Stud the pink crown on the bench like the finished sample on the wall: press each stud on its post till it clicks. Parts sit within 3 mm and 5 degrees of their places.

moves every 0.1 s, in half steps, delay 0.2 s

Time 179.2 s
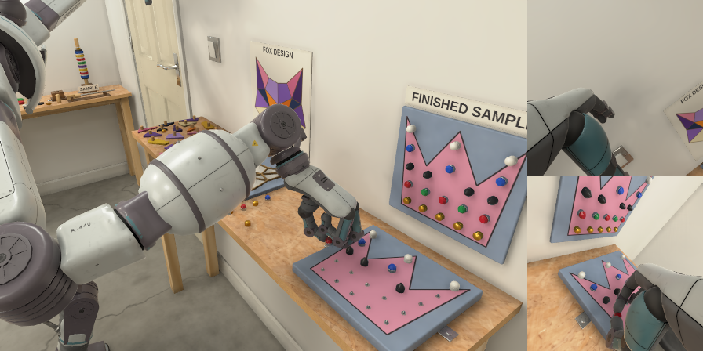C527 R533619390500600500581500442001t524543633i527572635m509556578e417590342 L431505555530593520416536458119t522514652i530370654m506370654e341492633

R504512492500502500500t502509496i502491495
Rt501506497i501494496
Rt501505498i501495497
R500502502
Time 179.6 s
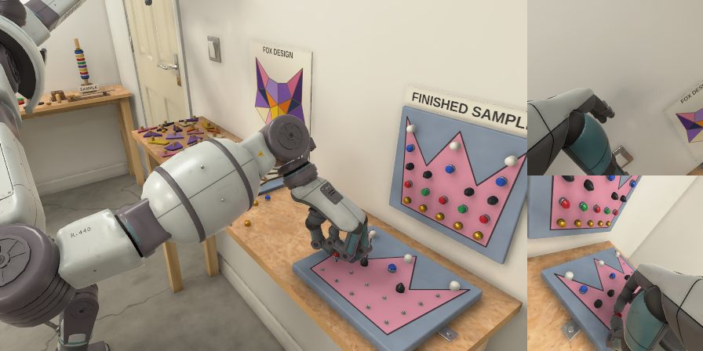C527 R535621387500600500580500440001t524543633i527572636m509556578e417590342 L431505555530593520416536458119t522514652i530370654m506370654e341492633

hold
R502504500e500494498
R502506502
R502506502
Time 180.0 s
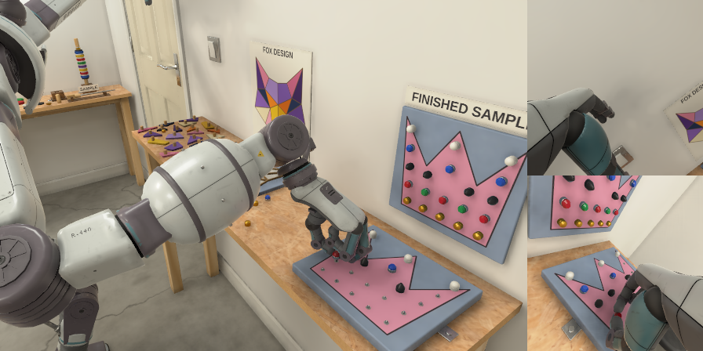C527 R535621387500600500580500440001t524543633i527572636m509556578e417590342 L431505555530593520416536458119t522514652i530370654m506370654e341492633

R502508500i501494497
R500508500
R500510500
R500506500t501506498i501493497
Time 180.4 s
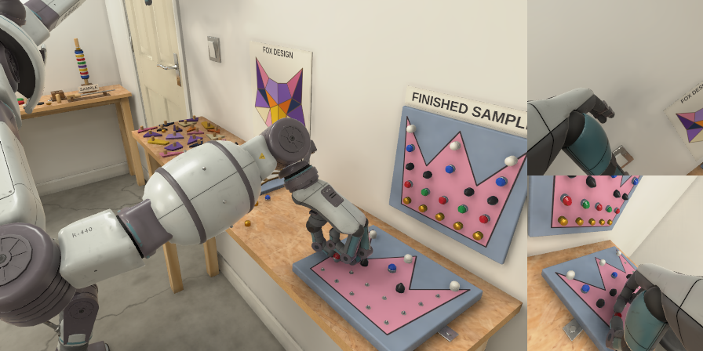C527 R535623387500600500580500440001t524543633i527572636m509556578e417590342 L431505555530593520416536458119t522514652i530370654m506370654e341492633

Rt501507497i501493496
Rt501508497i501492496
R500504500t502509496i502491495
Rt501507497i501493496
R500502500t500502499i500497499
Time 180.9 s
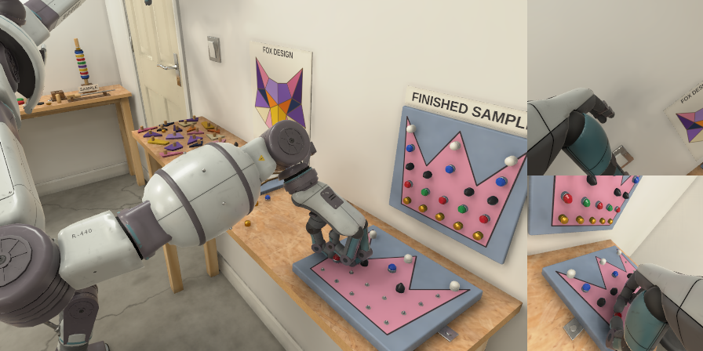C527 R535624387500600500580500440001t524543633i527572636m509556578e417591342 L431505555530593520416536458119t522514652i530370654m506370654e341492633

R500500500t500499500i500501500
hold
Rt500499500i500501500
Rt500499500i500501500
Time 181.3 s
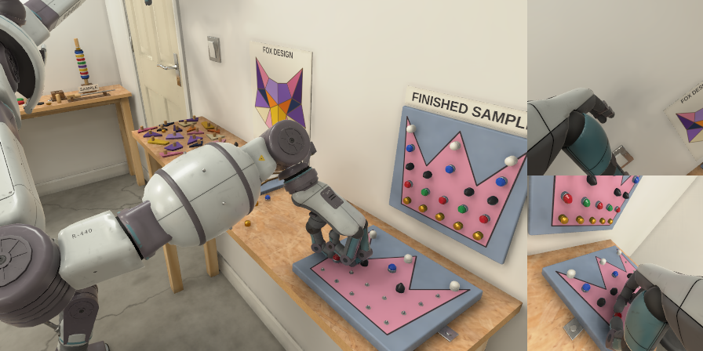C527 R535623387500600500580500440002t524542633i527573636m509556578e417591342 L431505555530593520416536458119t522514652i530370654m506370654e341492633

Rt500497500i499503500
R500500500t500495500i499505500
R500498500t500496500m500500502
R500490500t500499500m500499507
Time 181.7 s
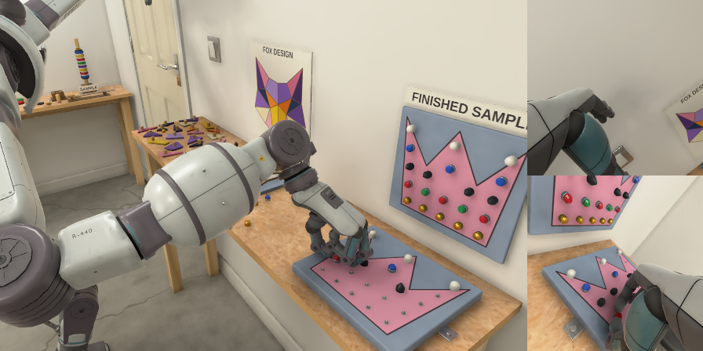C527 R535624387500600500580500440007t524539633i526576636m509556578e417591342 L431505555530593520416536458119t522514652i530370654m506370654e341492633

R500484500t500503500i500497499m500498514
R500482500t500506500i501494499
R498484498
R498488498i501495500
